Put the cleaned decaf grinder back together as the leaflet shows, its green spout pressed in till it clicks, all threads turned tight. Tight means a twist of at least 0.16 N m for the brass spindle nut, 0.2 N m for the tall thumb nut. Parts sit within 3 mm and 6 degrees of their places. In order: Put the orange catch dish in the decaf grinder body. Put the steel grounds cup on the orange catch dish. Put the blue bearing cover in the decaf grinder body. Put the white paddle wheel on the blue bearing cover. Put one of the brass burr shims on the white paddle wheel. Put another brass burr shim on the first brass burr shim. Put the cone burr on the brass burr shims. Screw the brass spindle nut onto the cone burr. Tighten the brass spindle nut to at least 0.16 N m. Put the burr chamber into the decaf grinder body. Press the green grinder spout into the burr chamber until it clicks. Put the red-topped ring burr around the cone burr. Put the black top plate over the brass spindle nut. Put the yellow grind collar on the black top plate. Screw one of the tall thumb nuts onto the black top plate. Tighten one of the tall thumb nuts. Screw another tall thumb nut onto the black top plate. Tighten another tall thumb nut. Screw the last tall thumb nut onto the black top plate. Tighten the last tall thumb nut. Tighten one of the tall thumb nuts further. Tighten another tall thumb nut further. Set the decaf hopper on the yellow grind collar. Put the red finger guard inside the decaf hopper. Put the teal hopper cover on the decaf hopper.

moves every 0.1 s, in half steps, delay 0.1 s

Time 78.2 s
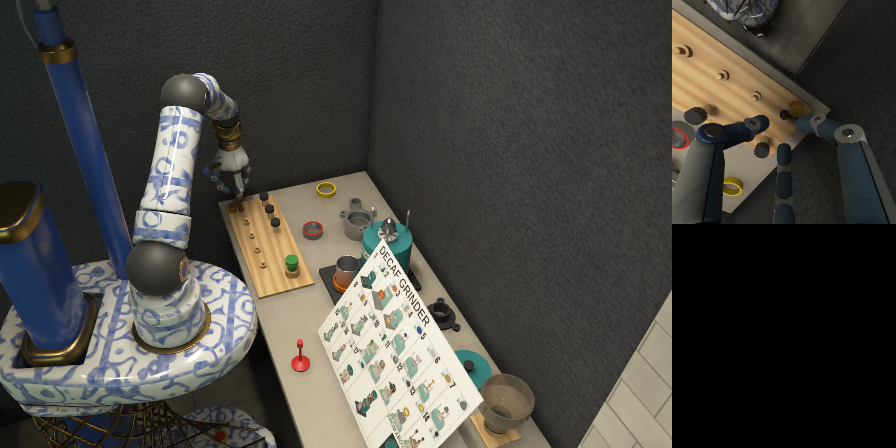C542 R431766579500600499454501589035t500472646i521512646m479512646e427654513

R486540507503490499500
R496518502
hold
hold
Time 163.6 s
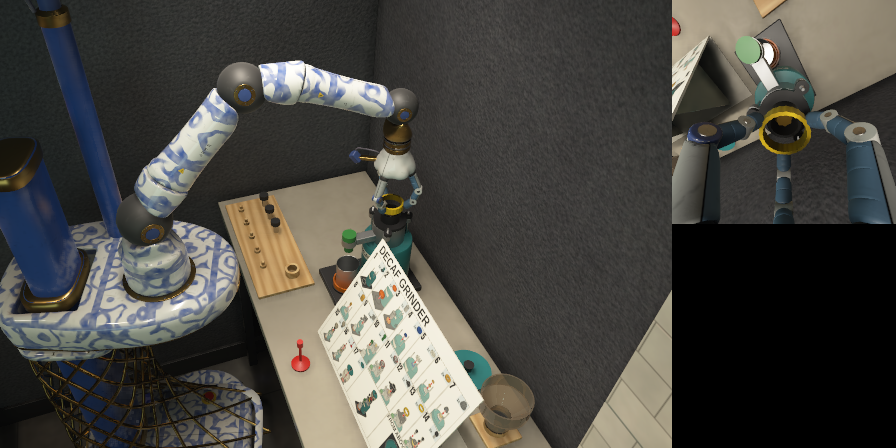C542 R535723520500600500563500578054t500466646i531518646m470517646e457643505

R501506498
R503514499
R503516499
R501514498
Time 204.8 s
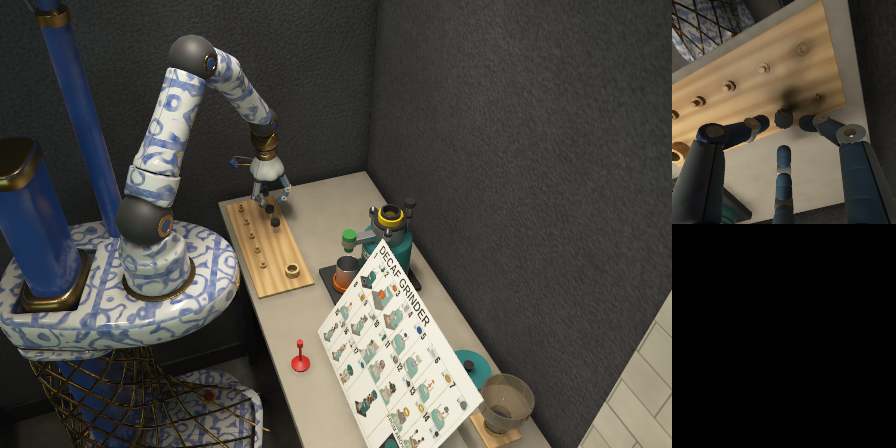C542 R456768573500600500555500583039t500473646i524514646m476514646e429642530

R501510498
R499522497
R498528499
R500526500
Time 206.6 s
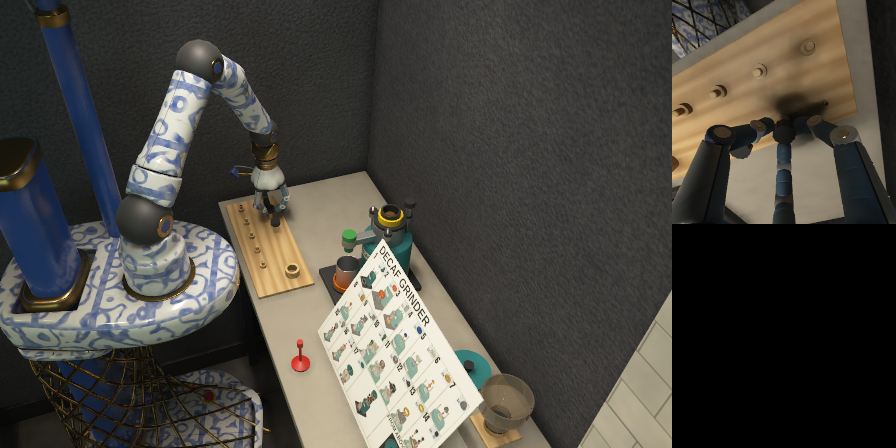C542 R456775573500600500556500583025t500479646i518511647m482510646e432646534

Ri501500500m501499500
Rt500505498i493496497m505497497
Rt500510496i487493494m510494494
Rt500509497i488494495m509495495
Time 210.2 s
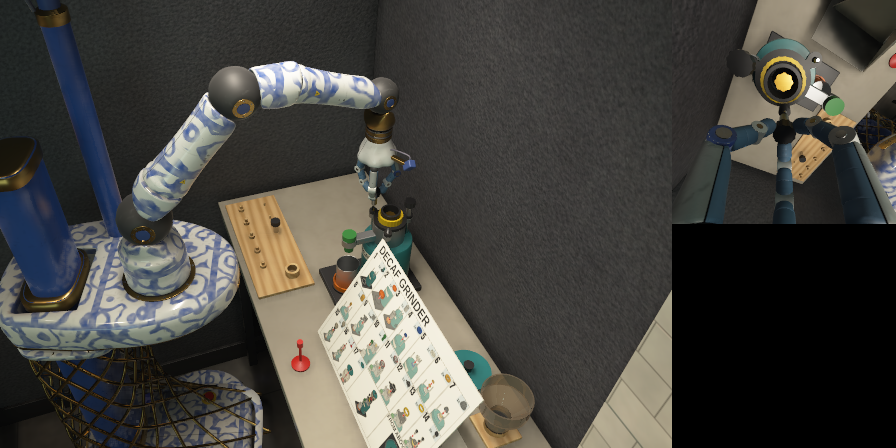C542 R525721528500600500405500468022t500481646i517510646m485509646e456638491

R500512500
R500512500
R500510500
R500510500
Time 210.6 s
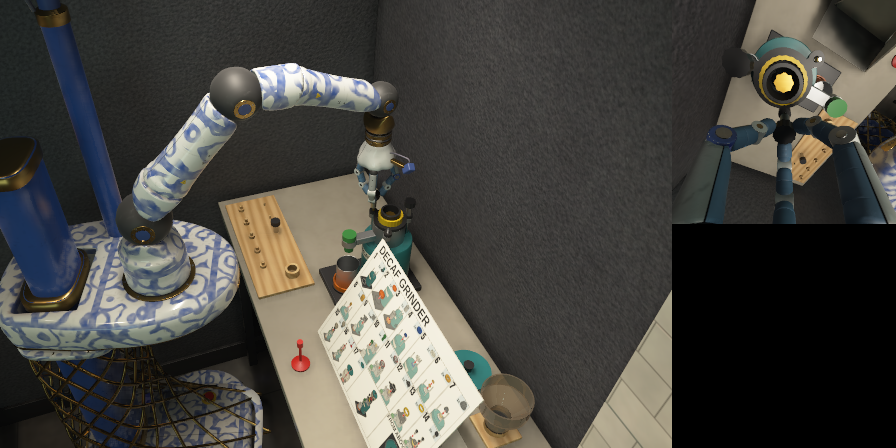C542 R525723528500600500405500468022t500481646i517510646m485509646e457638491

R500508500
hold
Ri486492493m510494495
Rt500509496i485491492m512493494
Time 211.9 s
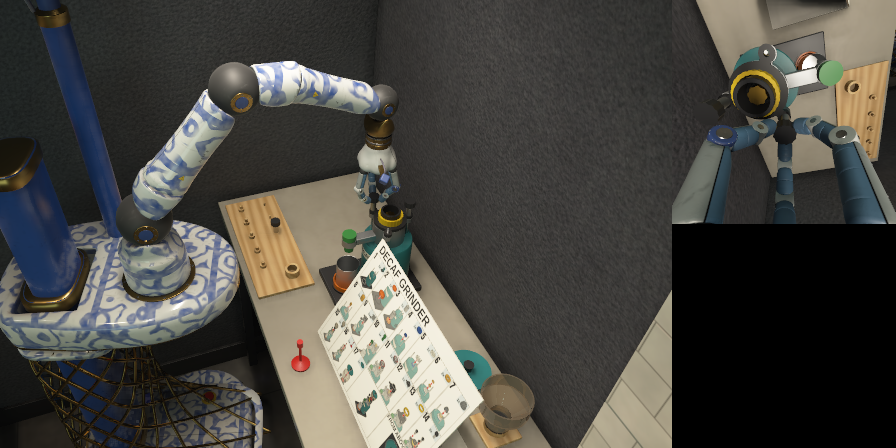C542 R526725528500600500408500539020t500482645i517510646m486509645e455638495

R499500502501608498500
R499500502500608500500
R499500502500608500500
R499500502501608498500
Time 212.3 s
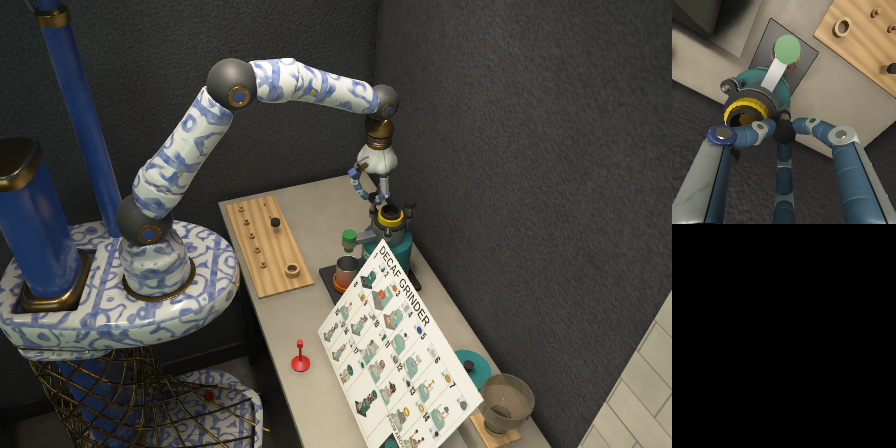C542 R526725527500600500472500596020t500481645i517510646m486509645e454638499

R499498502501608498500e490502527
R499498502500608500500
R498498503500608500500
R498498503501608498500
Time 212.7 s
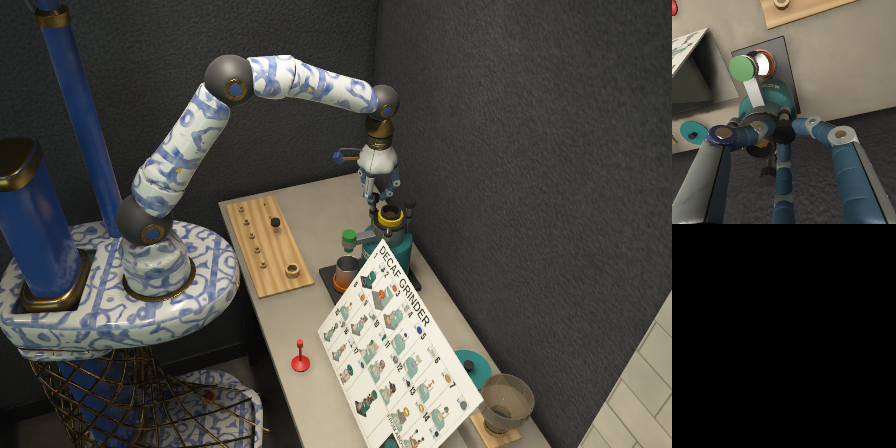C542 R526725527500600500549500587020t500481645i516509646m485508645e452639503

R498498503501608498500
R499498504500610500500t500520490i474486483m524488485
R499498504500608500500
R499498504499608497500
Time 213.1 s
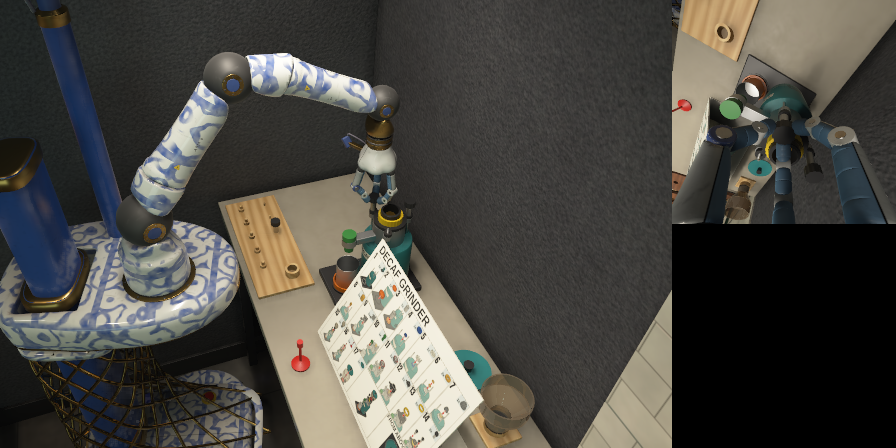C542 R526725527499600500597501526020t500481646i516510646m485508646e451640507

R499498504499608497500
R499498504501608498500
R499498504501608498500m526489484
R501498503501610498500t499519490i476484483m525489484e491508528
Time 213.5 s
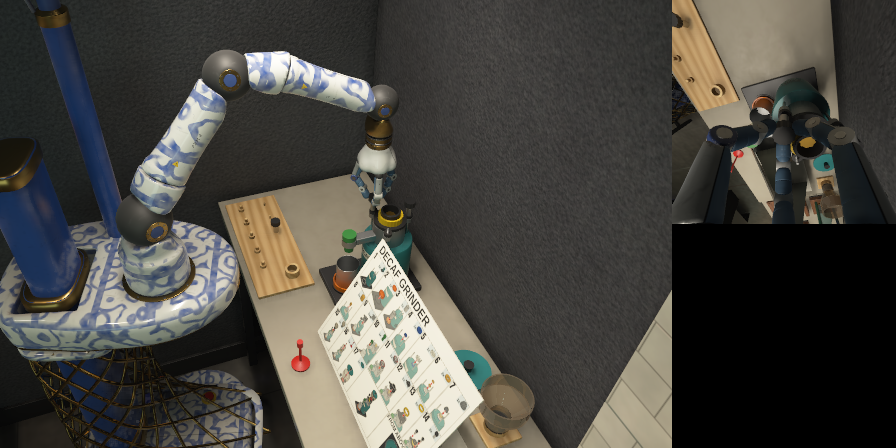C542 R525725527499600500586501450020t500482645i515511646m484508646e450640511

R501498503501608498500
R502498504501608498500
R502496504499608497500t499519490m526488483
R501496503499608497500
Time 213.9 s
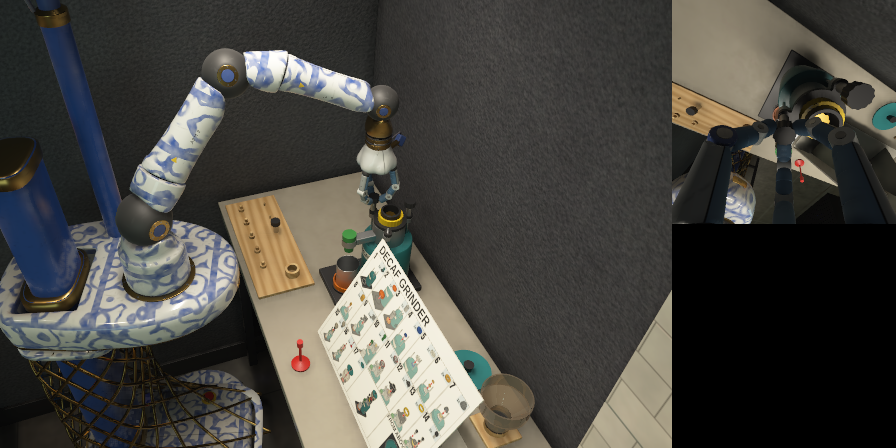C542 R525725527499600500525501403020t500482645i515511646m484509646e448642517

R501496503501608496500
R502496501502610497500
R502496501501610498500e495518530
R502496501501608498500
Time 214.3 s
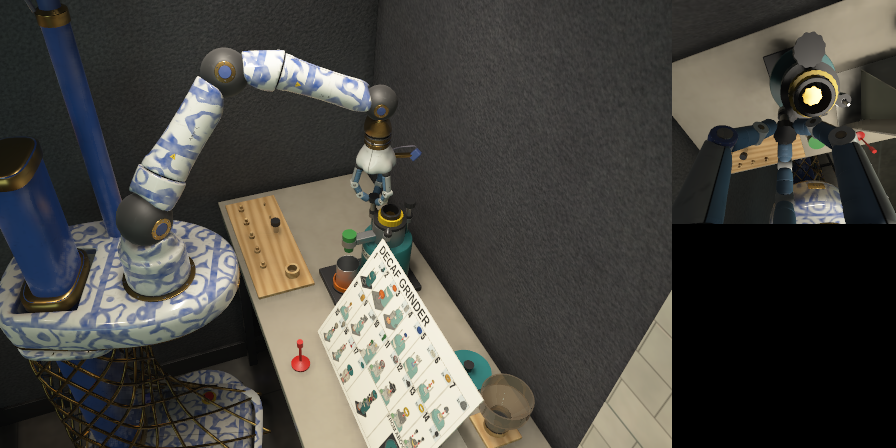C542 R525725528500600501448501415020t500482645i516511646m485510646e447644522

R502496501499608497500
R500496500499608497500
R500496500501588498500
R500496500500548500500t499518490i473484482m524487484
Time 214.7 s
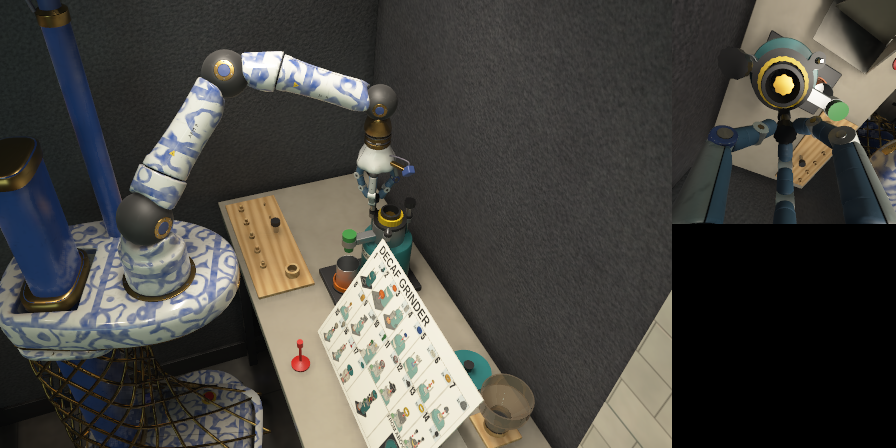C542 R526726528501600500403501475020t500482645i517510646m486510645e445648528

hold
hold
R500500500500500500500
hold
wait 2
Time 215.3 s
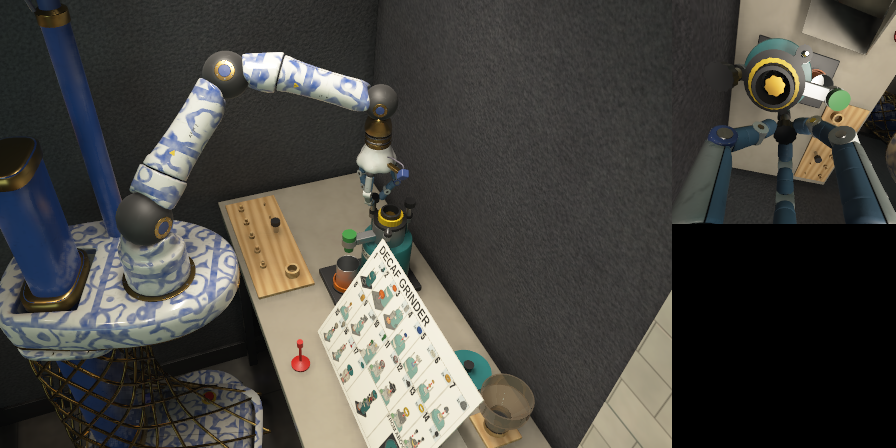C542 R526726528500600500401500488020t500482645i517510646m486510645e446650529

R500496500500494500500t499516492i475487485m521488487
R500496500500486500500t500508496i488494494m510494495
R500496500500476500500t500499500i500499500m501500500
R500496500500462500500i501500500m500501500
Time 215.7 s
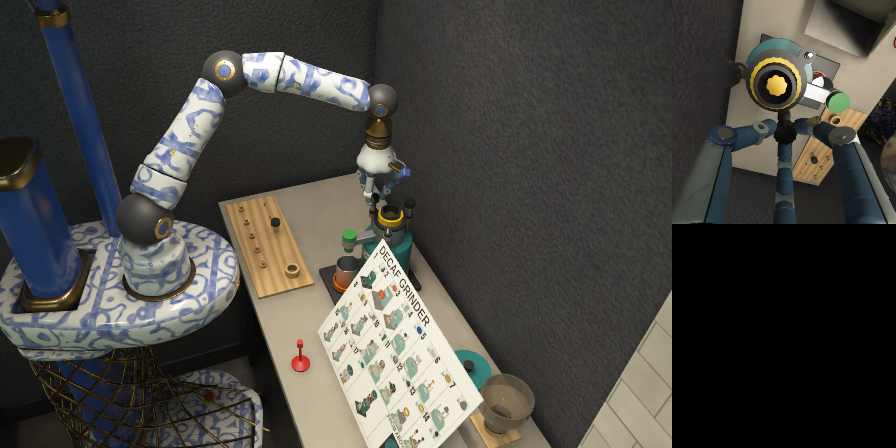C542 R526725528500600500402500481021t500482645i517511646m485510646e446649529

R500496500500434500500t500498500i502500500m499501500
R500498500500408500500i502500499m499501499
R499500497499396502500t500496500i503500499m498502499
R500500500499392502500t500497500m497502499
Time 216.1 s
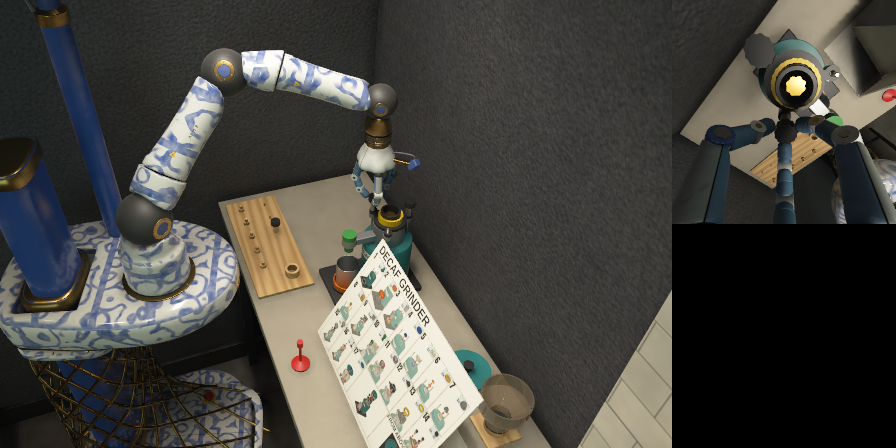C542 R526725528500600500425500434026t500480646i520512647m483511646e446646525

R500500500499392502500m498502500
R500498500499392502500m499501500
R500500500501392503500t500499500m498501500e506490480
R500500500501394503500t500498501m497500501
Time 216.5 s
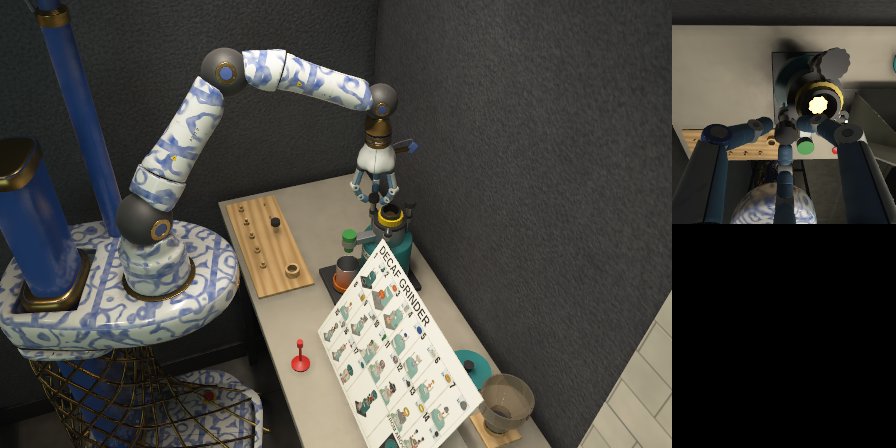C542 R526725528500600500484500401031t500477646i522512646m481513645e447643519

R501500498499394502500
R501500498500392500500t500498501m498500501
R500500500502392501500
R498500499501392503500
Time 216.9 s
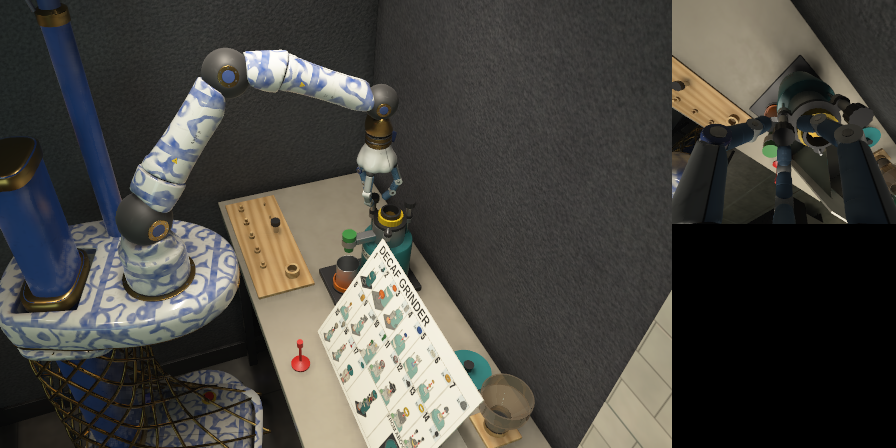C542 R526725528500600500566500425034t500475647i522513646m478513646e449641515

R500498500499392502500m499500500
R500498500499392502500
R500500500499394502500e505498484
R500500500499394502500
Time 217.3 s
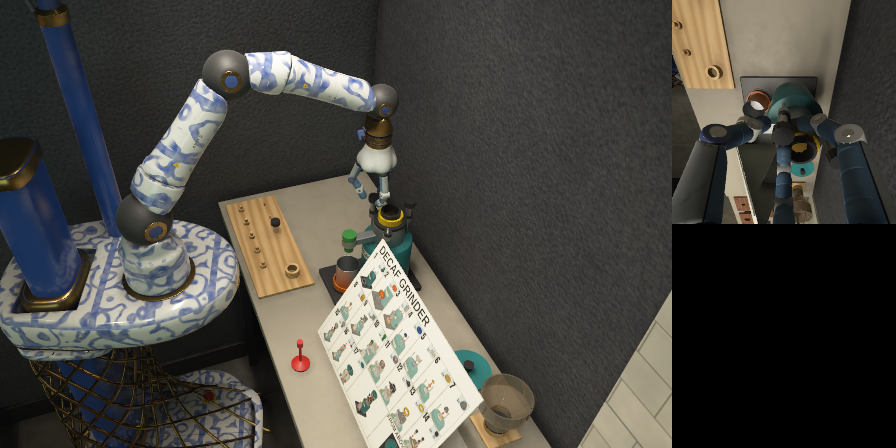C542 R526725528500600500600500494035t500475647i522513646m478513646e450640510

R500500500499392502500
R500500500501392503500
R500500500501392503500
R500500500500394500500
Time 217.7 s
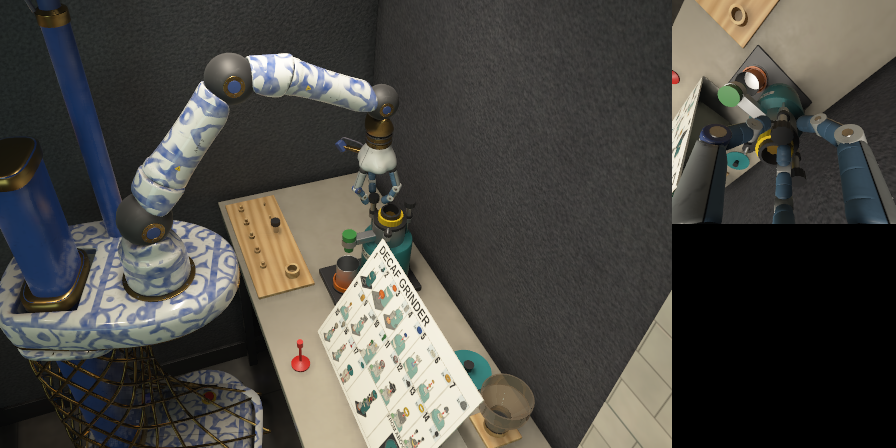C542 R526725528499600500574501567035t500475647i522513646m478513646e452639506

R500500500500394500500
R498500499499392502500
R501500498499392502500e504500486
R500500500499392502500
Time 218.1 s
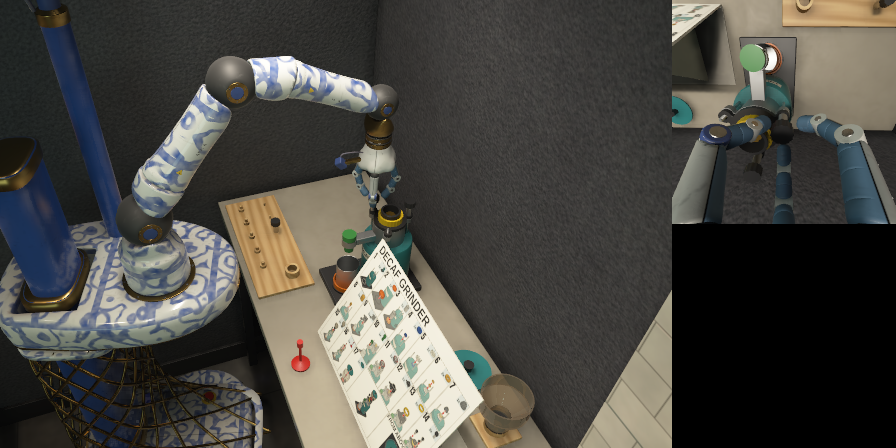C542 R526725528500600499505501600035t500475647i522513646m478513646e453638501

R499498502499392502500
R501498498500394500500
R501500498502394501500
R498500499499392502500
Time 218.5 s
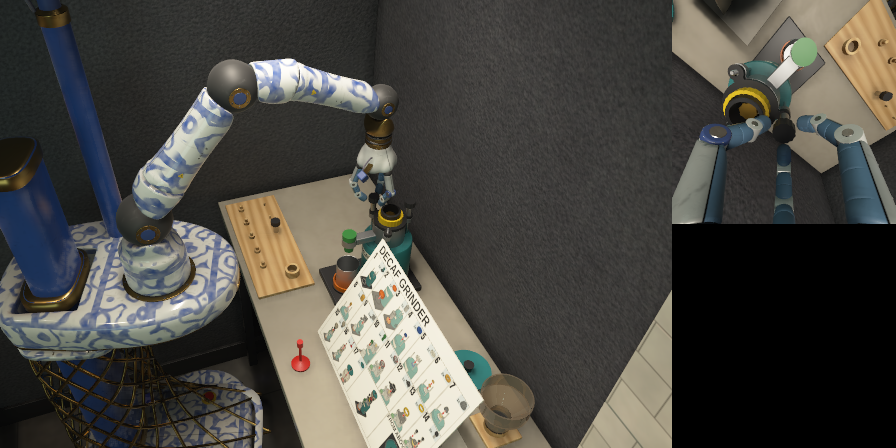C542 R526725528500600500433500574035t500475647i522513646m478513646e454638498

R500500500499392502500
R500500500500392500500
R500500500500392500500
R498500499500400500500
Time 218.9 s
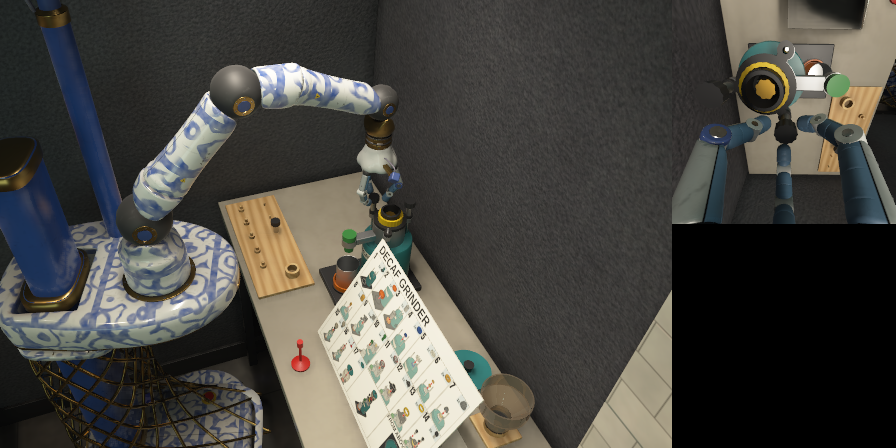C542 R526725528500600500400500505035t500475647i522512646m478513646e456639493

R500500500500436500500e503500495
hold
hold
hold
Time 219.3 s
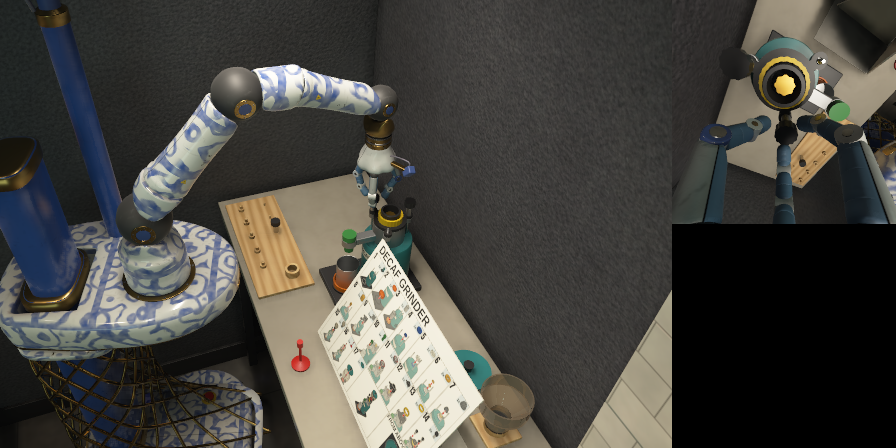C542 R526725528501600500406501467035t500475647i522513646m477513646e457639491

Rt500503500i498499500m502499500
R498498499t500505500i496498500m504498500
Rt500505500
Rt500505500i496498500m504498500
R500500500t500505500i496498500m504498500
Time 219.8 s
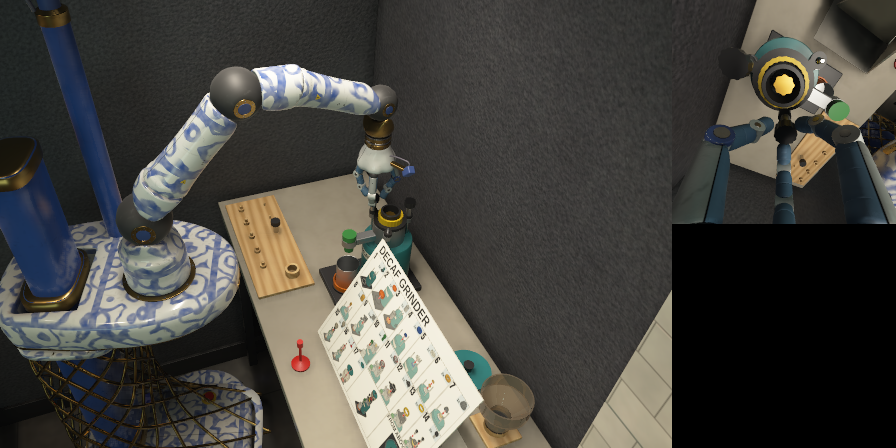C542 R526725528501600500406501467028t500479647i520511646m480511646e457639491

Rt500505500i501500500m504498500
Rt500500499m504498500
Rt500505498i494497498m505497498
Rt500512494i483491492m513492492
Rt500517492i478488489m518489489
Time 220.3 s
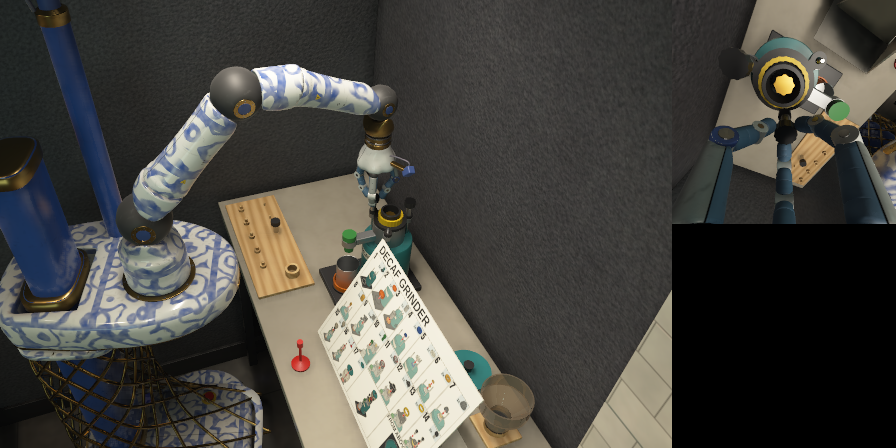C542 R526725528501600500405501467023t500482647i519511647m484509647e457639491

R500500500500506500500i480488489
R500500500500544500500m517490490
R500498500500586500500
R500498500500606500500t500516492i480488488m518490489
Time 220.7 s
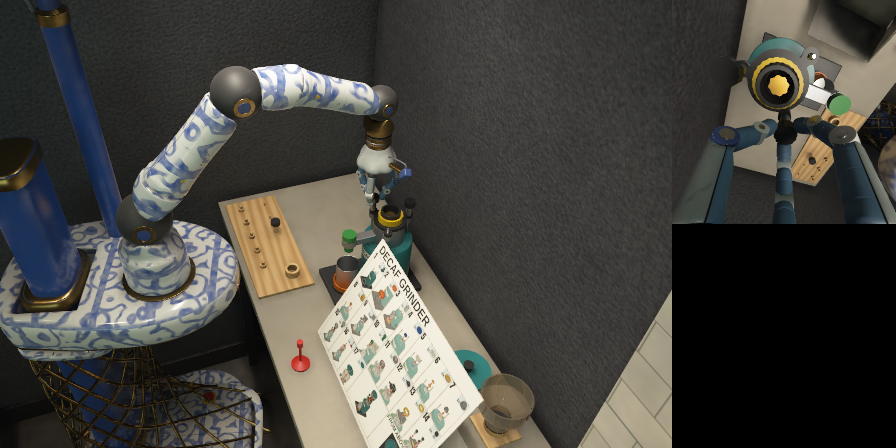C542 R526725528501600500401501488021t500483646i518510646m485509646e457639492

R498498499501610498500t500518491i477487486m521488487
R498498499501612498500t500520489i475486484m523487485
R497498501500612500500t500521488i474485483m524486484
R499498502500612500500
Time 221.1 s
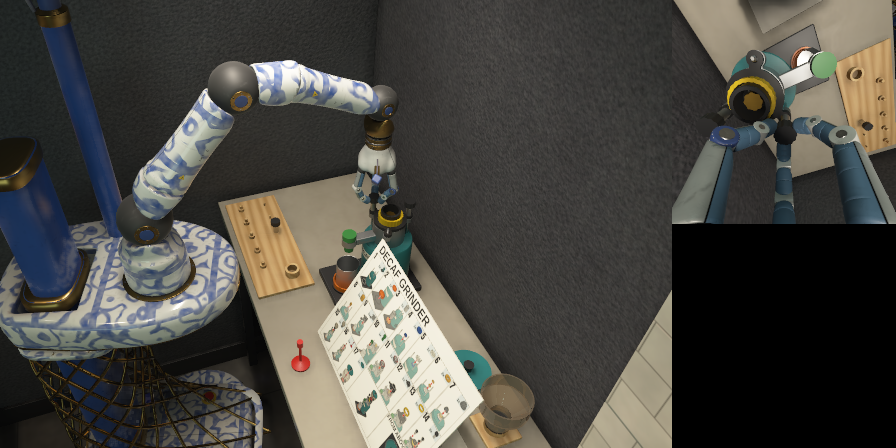C542 R526725527500600500423501564020t500483646i517510646m485509646e455638496

R499498502501610498500m524487484
R497498501501610498500
R499498502501612498500
R498498503501612498500e490502527
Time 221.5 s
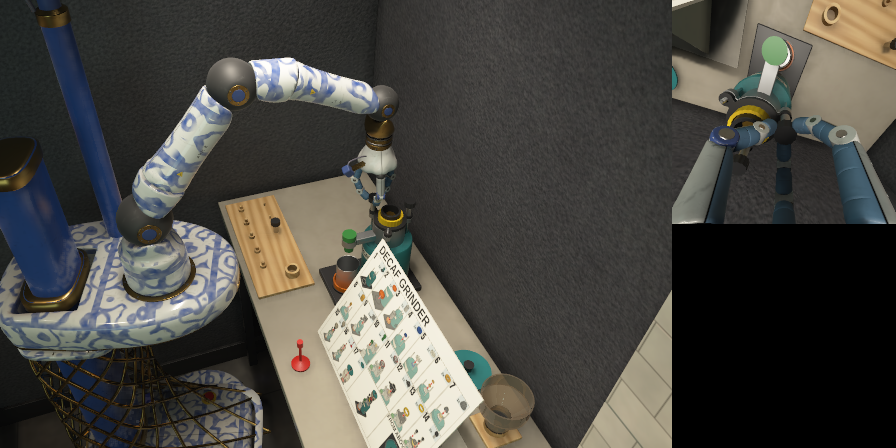C542 R526725527500600500493500600020t500483646i518509646m485509646e454638499

R498498503501610498500
R499498504501610498500
R499498504501612498500
R499498504501612498500
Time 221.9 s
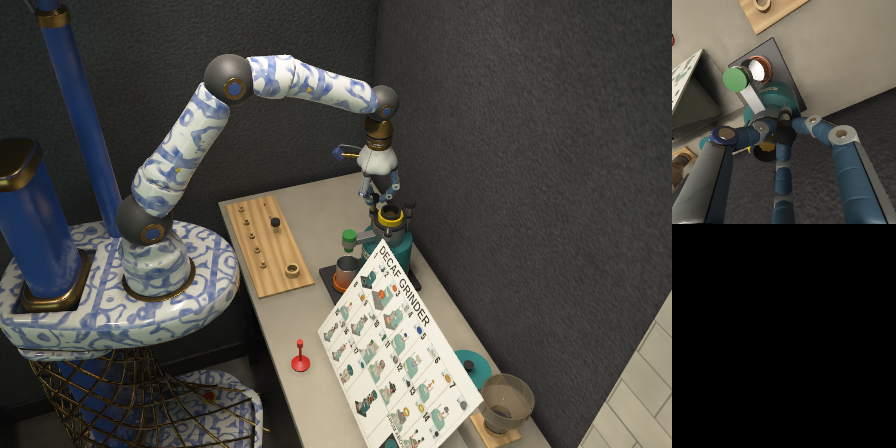C542 R526725527500600500567500574020t500482646i517509646m485508646e452639504

R499498504501610498500
R501498506501610498500
R502498504501612498500
R502498504501612498500
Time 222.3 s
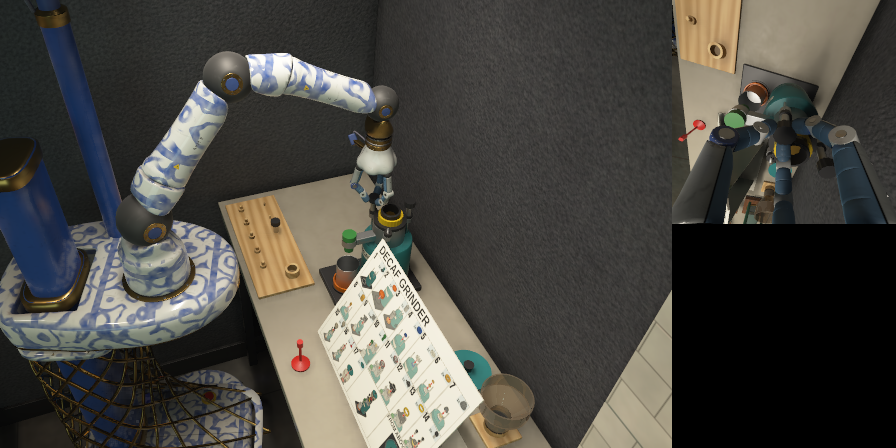C542 R525726527499600500600501502020t500482646i517509646m485508646e451640508

R502498504499610497500e490506529
R502498504499610497500
R502498504499612497500
R503496502501612498500
